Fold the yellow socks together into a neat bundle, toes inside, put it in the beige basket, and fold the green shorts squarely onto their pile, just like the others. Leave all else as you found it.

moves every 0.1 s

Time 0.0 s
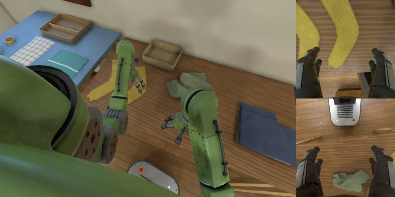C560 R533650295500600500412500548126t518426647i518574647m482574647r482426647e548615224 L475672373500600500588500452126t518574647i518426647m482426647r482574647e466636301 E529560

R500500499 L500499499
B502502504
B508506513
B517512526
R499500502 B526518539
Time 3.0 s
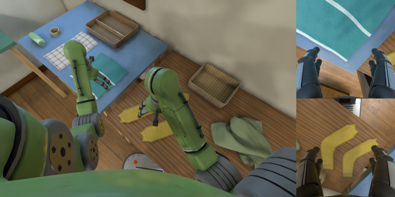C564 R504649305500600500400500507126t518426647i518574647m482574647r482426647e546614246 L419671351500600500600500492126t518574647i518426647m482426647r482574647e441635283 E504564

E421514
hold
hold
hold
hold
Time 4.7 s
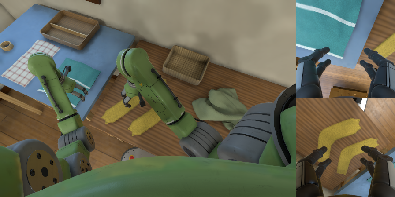C566 R489649315500600499406500466084t518447647i518547647m482547647r482453647e539612262 L406669328500600500598500480084t518553647i518453647m482453647r482547647e437635264 E492566

R499502518501489500500t500508500i500489500m500489500r500511500 L519498492500519500500t500492500i500511500m500511500r500489500
R499503519501489500500t500509500i500489500m500489500r500511500 L518499492500519500500t500491500i500512500m500512500r500488500
R499503518501489500500t500509500i500488500m500488500r500512500 L518499493500518500500t500491500i500512500m500512500r500488500
R499503518501489500500t500509500i500494500m500494500r500506500 L518499493499518499500t500491500i500505500m500505500r500495500
R499503518500489501500t500509500i500494500m500494500r500506500e496502506 L518499493499519499500t500491500i500505500m500505500r500495500e507493490
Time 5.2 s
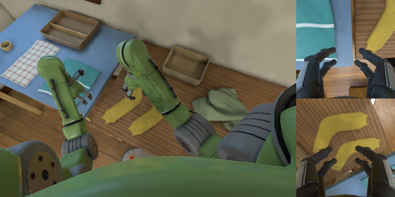C566 R488651325500600500415500447056t518460647i518533647m482533647r482467647e534612268 L415669325500600500585500447056t518540647i518468647m482468647r482532647e441634258 E492566

R499504518500489501500t500512500e493499512 L517500493500519500500t500488500i500503500m500503500r500497500
R498504518501489500500t500503499i500492498m500492498r500508498 L517499494500518500500t500494499i500512498m500512498r500488498
R498505518501489500500t500512497i500479494m500479494r500521494 L517500494500518500500t500498500i500502500m500502500r500498500
R498504519501489500500t500503500i500499500m500499500r500501500 L517499493500519500500t500498500i500501500m500501500r500499500
R498506518500489501500t500509499i500494499m500494499r500506499 L516499493500519499500t500497500i500496500m500496500r500504500
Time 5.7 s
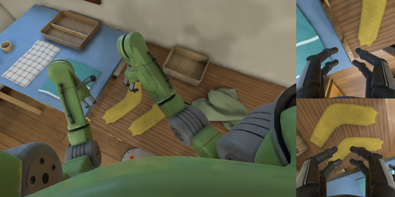C566 R486654336501600499428500431032t518473646i518521645m482521645r482479645e530611275 L424669322499600500561501421042t518531647i518473647m482473647r482527647e445635253 E492566

R497505518501489501500t500498502i500511503m500511503r500489503 L516499494500519499500i500498500m500498500r500502500
R497505518501489500500t500498500 L516500494500518500500
R497506518501489500500 L516500494500518500500
R498506517501489500500t500499500i500503500m500503500r500497500 L515500494500518500500
R497506517501489501500 L515500494499519499500
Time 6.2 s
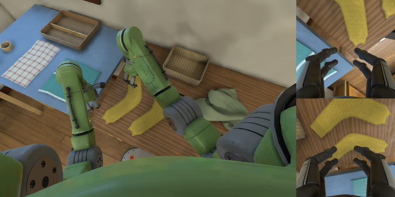C566 R484658346501600500444500417041t518471646i518529647m482529647r482471647e527611282 L432669319500600500531501405042t518529647i518471646m482471646r482529646e447635249 E492566

R497507518501489501500 L515500494500519499500
R496509519500489500500 L516501494500518500500
R496511520500489500500 L517502494500518500500
R495512521501490501500 L516504494500519500500
R495514521501490501500 L516505494500519500500
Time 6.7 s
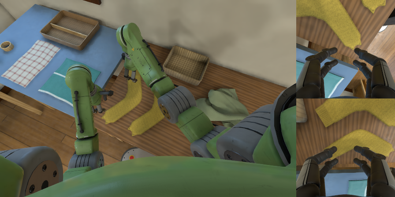C566 R482663356500600499460499408041t518471647i518529646m482529646r482471646e523610291 L440670316500600500500500400042t518529647i518471646m482471646r482529646e448636245 E492566

R495515520501489501500 L516506494500518500500
R495516519501489501500 L515508495499518499500
R495517518501490500500 L515508495499519499500
R495518517501490500500 L513508496500519500500
R495518516501489501500 L511510496500518500500
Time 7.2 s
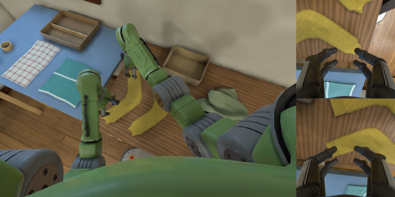C566 R479673367501600499481499402041t518471647i518529646m482529646r482471646e518609300 L448675314499600500462500407042t518529647i518471646m482471646r482529646e449639242 E492566

R496518513501489501500 L509511497500518500500
R497518511501490501500 L507511497500518499500
R498519509501491500500 L506513498500516499500
R499519508501492500500 L504515498500514500500
R499518506501493501500 L503516499501513500500
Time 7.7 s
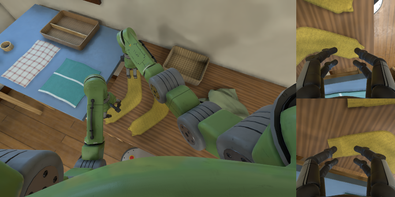C566 R477684373500600499498499400041t518471647i518529646m482529646r482471646e515607307 L451683313500600500437500423042t518529647i518471646m482471646r482529646e449643240 E492566

R499516504501494501500 L502517499501511500500
R500513503501495500500 L502515499500509500500
R500511501501496500500 L502512499500508500500
R500508501501497501500 L501510498500506500500
R500506500501497501500 L501507498500504500500
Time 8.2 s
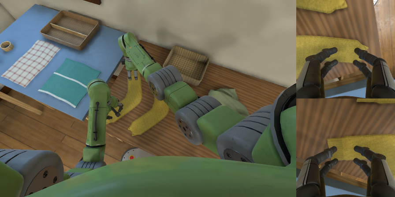C566 R476690375500600500506500400041t518471647i518529646m482529646r482471646e514607310 L451690313500600499426500433042t518529647i518471646m482471646r482529646e449644238 E492566

L501503499501502500500
Le499489499
R501499499500500500500 Le499489500
hold
Le500489501
Le500489501
Le500489501
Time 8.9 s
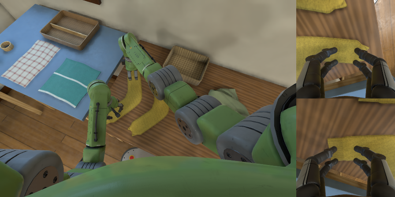C566 R476691375500600500507500400041t518471647i518529646m482529646r482471646e514607310 L452690313500600500425500434042t518529647i518471646m482471646r482529646e449644237 E492566

hold
R502498498 L502499498
Le499489500
hold
Le500489501
Le500489501
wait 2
